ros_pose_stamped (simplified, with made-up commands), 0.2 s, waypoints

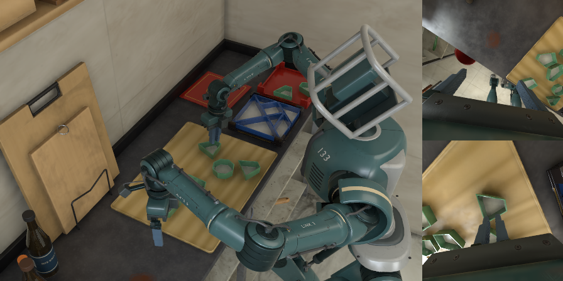R 452 -314 74, 7 7 -100, -67 -74 -10, 13. L 522 246 271, 0 0 -100, 0 -100 0, 110. Base. Camera 300 1065 1301, 9 -74 -66, -99 -12 0
right_pose: {position: {x: 0.4523, y: -0.3144, z: 0.0737}, orientation: {x: -0.931, y: 0.361, z: -0.019, w: 0.044}}
right_gripper: {position: 0.0132}
left_pose: {position: {x: 0.5225, y: 0.2458, z: 0.2713}, orientation: {x: -1.000, y: 0.000, z: 0.000, w: 0.000}}
left_gripper: {position: 0.1100}
base: {forward: 0.0000, left: 0.0000, turn_left: 0.000}

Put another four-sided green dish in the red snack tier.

right_pose: {position: {x: 0.4523, y: -0.3141, z: 0.0738}, orientation: {x: -0.931, y: 0.361, z: -0.019, w: 0.044}}
left_pose: {position: {x: 0.5225, y: 0.2462, z: 0.2712}, orientation: {x: -1.000, y: 0.000, z: 0.000, w: 0.000}}
base: {forward: -0.0074, left: -0.0199, turn_left: 0.000}
